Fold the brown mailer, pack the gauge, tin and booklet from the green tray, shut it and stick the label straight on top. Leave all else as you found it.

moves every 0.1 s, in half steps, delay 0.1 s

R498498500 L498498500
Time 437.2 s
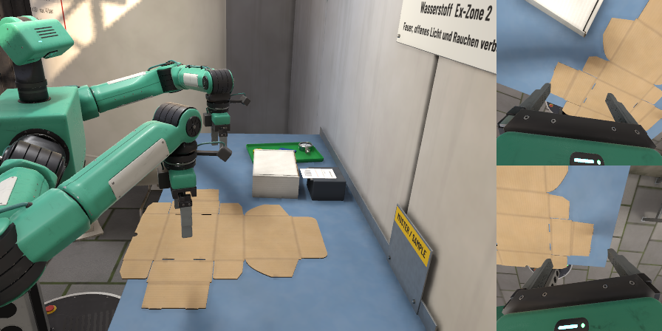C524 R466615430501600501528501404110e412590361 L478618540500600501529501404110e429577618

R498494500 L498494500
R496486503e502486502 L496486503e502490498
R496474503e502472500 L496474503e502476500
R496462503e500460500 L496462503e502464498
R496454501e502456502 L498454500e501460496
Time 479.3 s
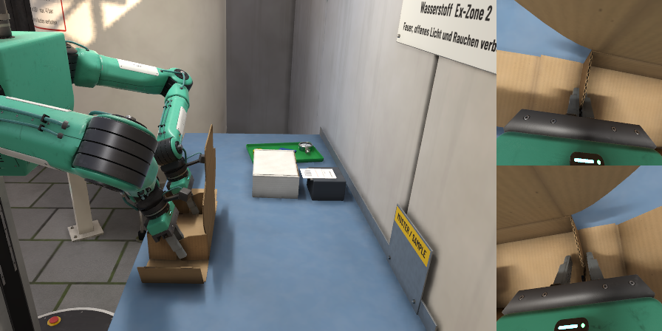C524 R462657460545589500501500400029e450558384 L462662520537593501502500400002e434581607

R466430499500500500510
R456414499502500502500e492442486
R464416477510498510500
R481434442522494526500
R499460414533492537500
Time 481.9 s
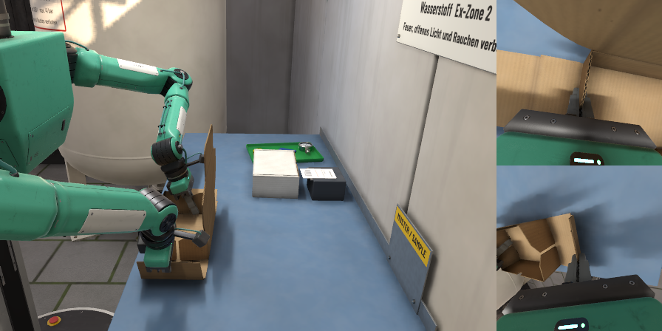C524 R457647432500592539500539408002e414554341 L462662520537593501502500400003e434581607

R497454532472498500500
R497452538470498500500
R497454544468498499507
R499458550470498500500e575450585
R499462554470500500500
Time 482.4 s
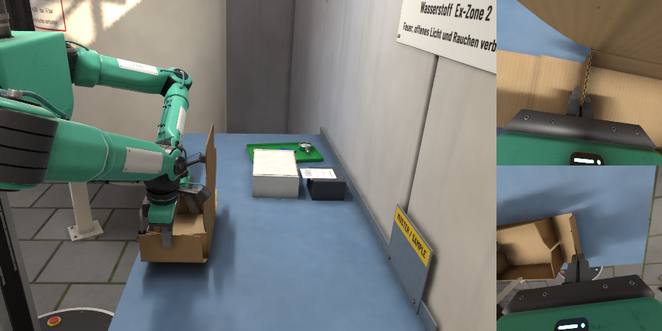C524 R456635441500600510500510400003e429543354 L462662520538593500502500400003e434581607

R499468556468500500500
R499476558470498498500
R499482556472498498500
R499488550474498498500
R497492544480498498500
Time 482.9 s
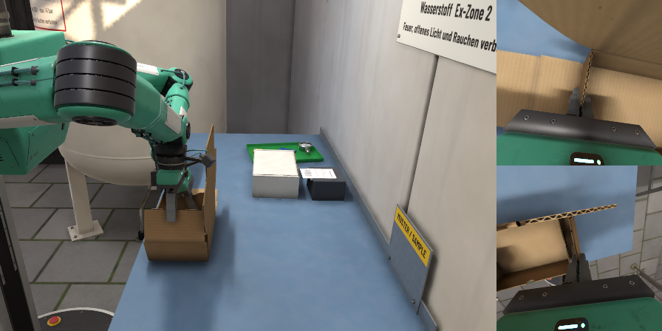C524 R456629455499598480500480402003e447532382 L462662520538593501502500400002e434581606

R498496532486498498500
R498498518492498500521 L498508500
R498500508
R500500502
hold
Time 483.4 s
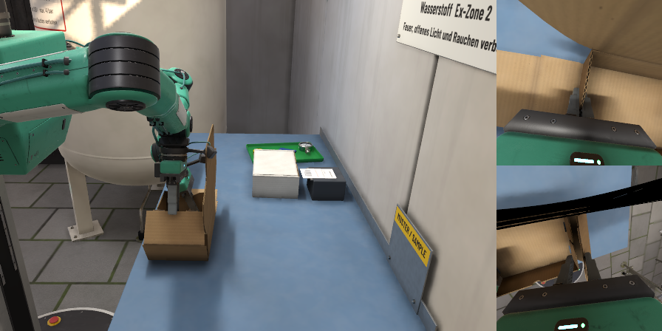C524 R456628462500595470500470405024e452531397 L462662520538593500502500400002e434581607

R500496496502500498512
R498488488514500498500
R498480476528500500508e467494415
R499476464536500501500
R499476456540500501506
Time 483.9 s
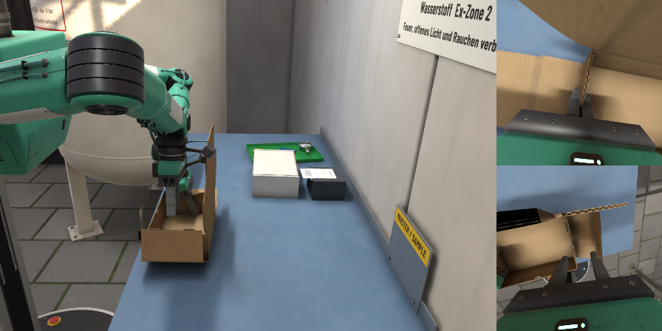C524 R457625458500599484501484401044e449530387 L462662520538593501501500400002e434581607

R507486438540500501500
R513498416540502501506
R514516402542502503500
R510534400542500501506e378560384
R509554422540500499500
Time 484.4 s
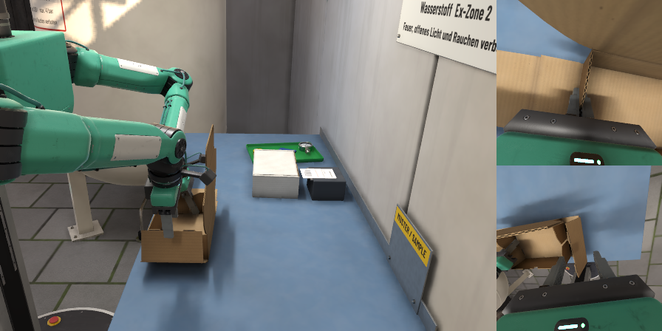C524 R459625437500597524500524403062e423540349 L462662520538593501502500400002e434581607

R507568450538500501508
R504570478536500501500
R502558496530502498500
R498534502518502498500
R498508502506500500500
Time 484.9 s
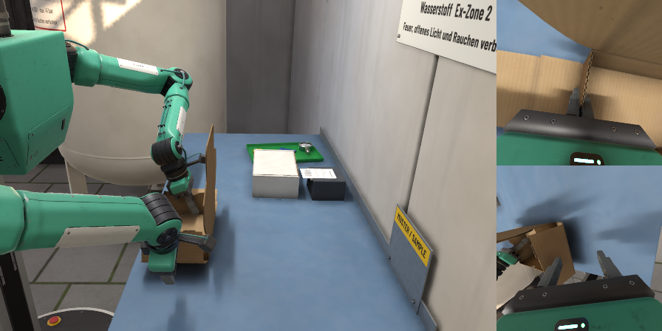C524 R461642427500584554500554416070e405555335 L462662520537593501502500400002e434581607

hold
hold
R496512528512500500518
R491524554526500500528
R491522566530500500500
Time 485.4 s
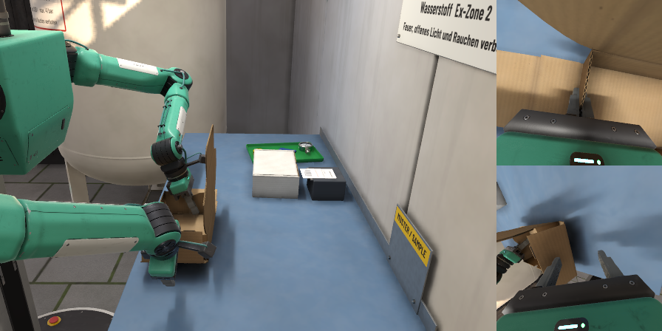C524 R460644431500580560500560420084e405558336 L462662520537593501502500400002e434581606

R495510570528500500500e528532518
R497500568518500500500e534522523
R499490562508500500494e536508523
R497484554500500498500e536496523
R497482546494500498484e540486527
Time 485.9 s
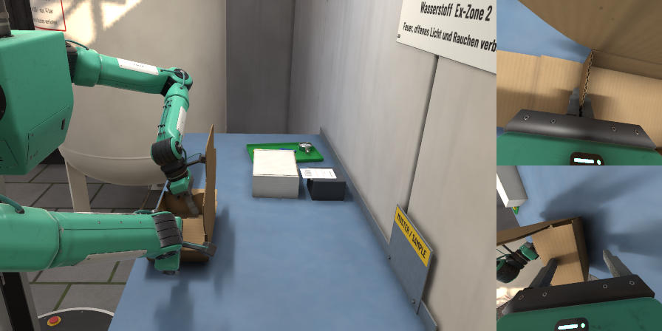C524 R460646448499568573500573432092e412565340 L462662520537593501502500400002e434581606

R497484546494500500500e542484529
R497488546496500500492e542486531
R499490544498500500500e540486531
R497494538496500500500
R497498534492500500500
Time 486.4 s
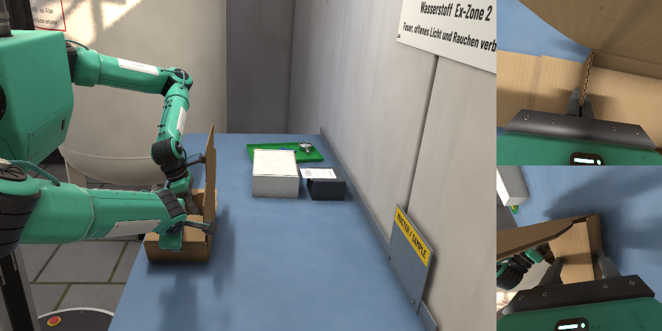C524 R460642460500571570500570429068e422561347 L462662520537593501502500400002e434581606

R498502530486500500493
R498510522476498500500e551460551
R498516510468498500494e545470549
R498518506466500499500e539486547
R498520506468500500493e535500545
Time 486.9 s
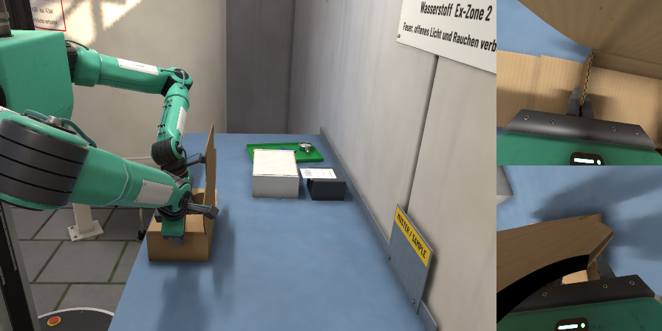C524 R460644465500585553501553415055e434551359 L462662520537593501502500400002e434581607

R498524502472500502500
R498526502474500502492
R498530498474498500500
R498534500474498498496e529510544
R498534498474500488500e527516546
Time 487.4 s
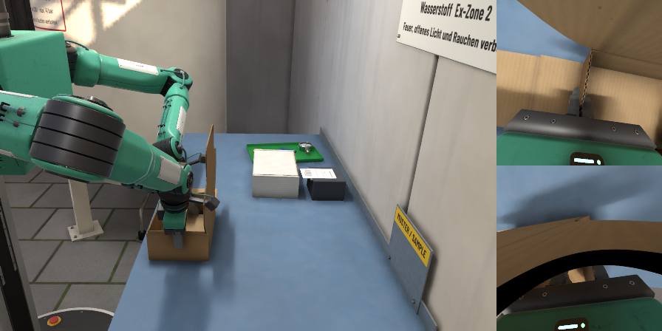C524 R460650464501596528501528404038e443548371 L462662520537593501502501400003e434581607

R500532498474500476500e525520544
R504526498476502470497e523526542 Le498506500
R506520498479504468484
R506512496483504468500
R508508500488502468490
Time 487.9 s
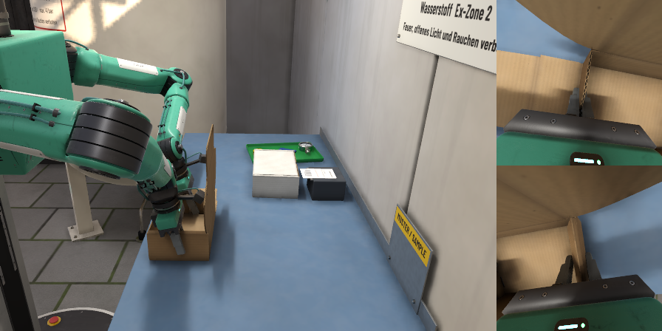C524 R461656462525597504501504400024e449552382 L462662520537593501502501400003e434581607

R508506496494502470490
R506506494500500474491
R504506492502500484491
R502504492502500494494
R502504494500500500495
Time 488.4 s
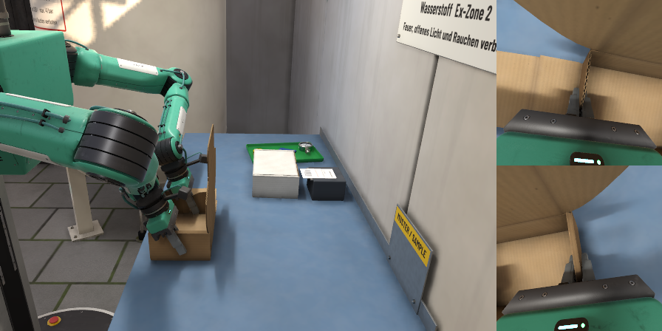C524 R462656461545589501501500400010e451557385 L462662520537593502503501400003e434581607

R502504496500502500495
R502504496500502500500
hold
hold
hold
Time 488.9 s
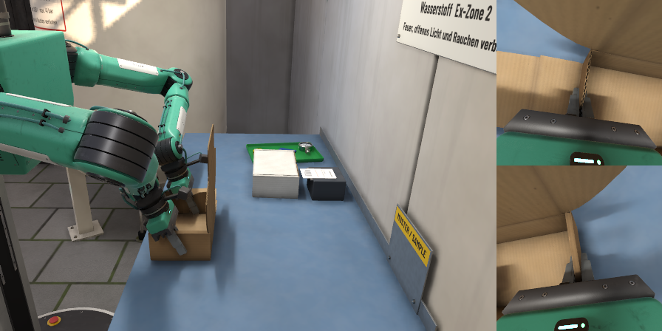C524 R462656461545589500501500400008e451557385 L462662520537593502503501400003e434581607

hold
hold
R500508498494502500506 L498508496498502500506
R500512500488504500500
R500518500484506500500
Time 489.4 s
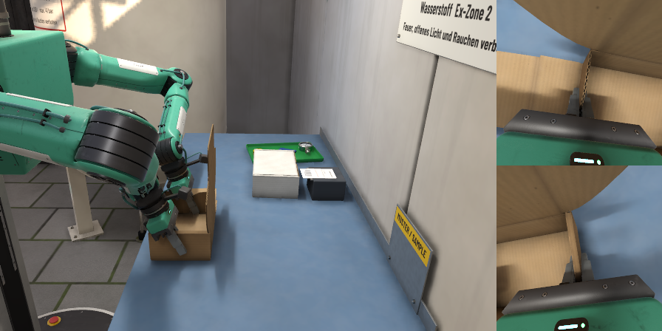C524 R462656461546589499501498400009e451557385 L462662520537593502503501400003e434581607

R500522498482508500506
R500528498484506500506
R500534498488506500506
R500536500490506500506
R500532500
